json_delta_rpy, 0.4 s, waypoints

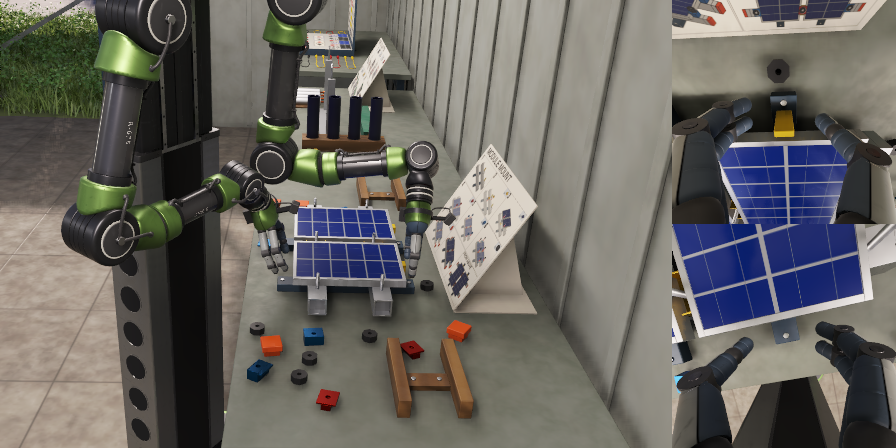R 131 109 82, 28 20 -94, 46 -88 -5, 69, tips 0 -43 146, 12 42 147, -12 43 147. L 379 282 76, -1 -1 -100, 46 -89 0, 70, tips 0 44 146, 12 -43 147, -12 -43 146. Base. Camera 1023 -1111 845, -48 78 -41, 84 54 5

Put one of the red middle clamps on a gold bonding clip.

{"right": {"position": {"x": 0.0, "y": -2.9, "z": 10.2}, "rotation": {"roll": 0.0, "pitch": 0.1, "yaw": 1.0}, "grip": 0.59, "thumb": {"thumb_x": 0.0, "thumb_y": -4.6, "thumb_z": -0.1}, "index": {"index_x": 0.0, "index_y": 5.1, "index_z": 0.1}, "middle": {"middle_x": 0.0, "middle_y": 4.0, "middle_z": 0.0}}, "left": {"position": {"x": 1.3, "y": -0.1, "z": 5.1}, "grip": 0.60, "thumb": {"thumb_x": 0.0, "thumb_y": 4.2, "thumb_z": 0.0}, "index": {"index_x": 0.0, "index_y": -4.0, "index_z": 0.0}, "middle": {"middle_x": 0.0, "middle_y": -4.0, "middle_z": 0.0}}, "base": {"forward": -0.1, "left": 0.1, "turn_left": 0.0}}
